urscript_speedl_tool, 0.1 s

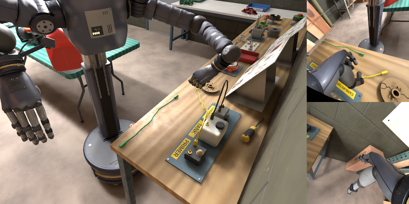R -294 355 350, 0 100 0, 56 0 -83, 96, tips 15 -12 123, 21 106 124, 4 106 125, -13 107 122, -28 104 102. L 232 523 778, 8 94 33, 98 -14 15, 13, tips 18 -27 106, 17 -67 108, 7 -43 74, -10 -40 66, -21 -39 59. Base. Camera 626, 0 63 77, 100 0 0

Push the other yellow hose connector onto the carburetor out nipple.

speedl(in_tool([0.000, 0.000, 0.000, 0.00, 0.00, 0.00]), a=5) # right
rq_move(0) # right
set_thumb([0.000, 0.000, 0.000]) # right
set_index([0.000, 0.000, 0.000]) # right
set_middle([0.000, 0.000, 0.000]) # right
set_ring([0.000, 0.000, 0.000]) # right
set_little([0.000, 0.000, 0.000]) # right
speedl(in_tool([0.023, 0.037, 0.199, 0.21, 0.27, 0.45]), a=5) # left
rq_move(220) # left
set_thumb([0.000, 0.000, 0.000]) # left
set_index([0.000, 0.000, 0.000]) # left
set_middle([0.000, 0.000, 0.000]) # left
set_ring([0.000, 0.000, 0.000]) # left
set_little([0.000, 0.000, 0.000]) # left
set_base([0.000, 0.000, 0.00])
